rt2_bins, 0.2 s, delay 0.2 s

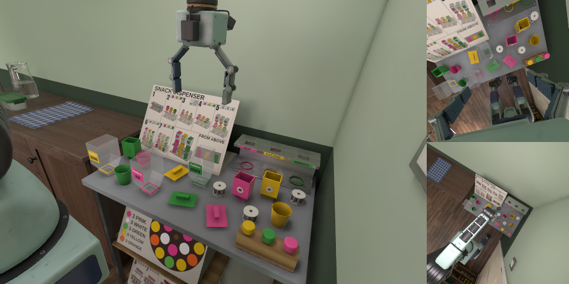R 440 -15 353, 0 0 -100, 0 -100 0, 138. Base. Camera 22 -314 506, 75 46 -48, 54 -84 5

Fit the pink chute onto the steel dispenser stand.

0 128 128 128 128 128 128 0 135 116 136
